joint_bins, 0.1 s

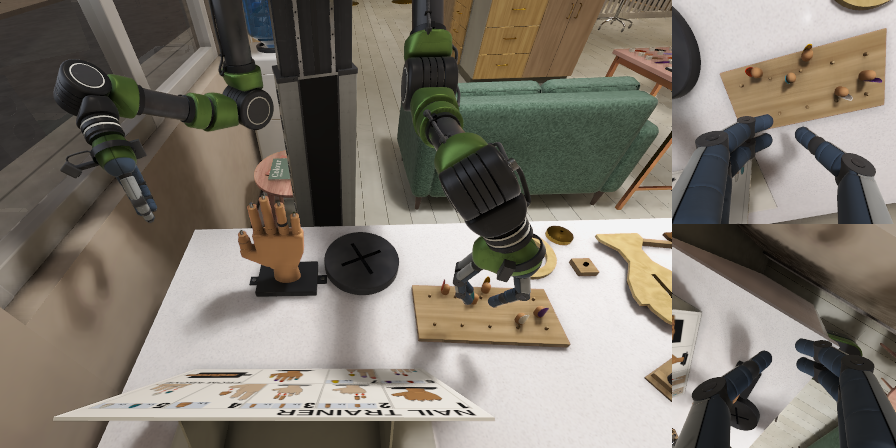R joints 59 -6 126 52 -99 120, 353 -450 173, 20 7 -98, -92 -33 -21, 25, tips 0 -22 146, 12 21 147, -12 21 147. L joints -16 34 63 -36 -84 -112, 679 111 110, -4 -1 -100, 60 80 -3, 24, tips 0 21 145, 12 -20 147, -12 -20 147. Torso joints 787. Camera 920 -194 584, -70 16 -69, 26 97 -3

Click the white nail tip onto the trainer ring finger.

128 128 128 128 128 128 52 128 128 128 128 128 128 128 128 128 134 129 124 128 133 130 48 128 128 128 128 128 128 128 128 128 128
